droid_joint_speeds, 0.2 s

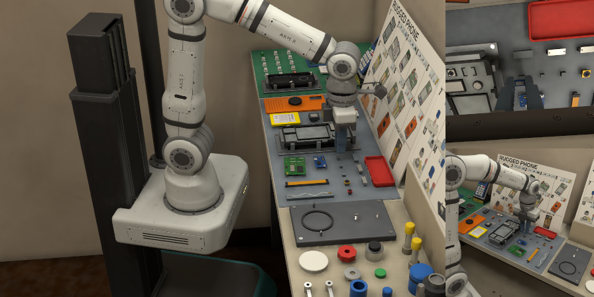R joints -1 0 117 0 63 -17, 444 6 38, 0 0 -100, 31 -95 0, 15. Torso joints 246. Camera 584 -1363 930, -25 80 -55, 96 26 -6

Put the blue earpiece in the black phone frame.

[-0.37, -0.04, -0.20, 0.00, 0.24, 0.37, 0.91, 0.000]
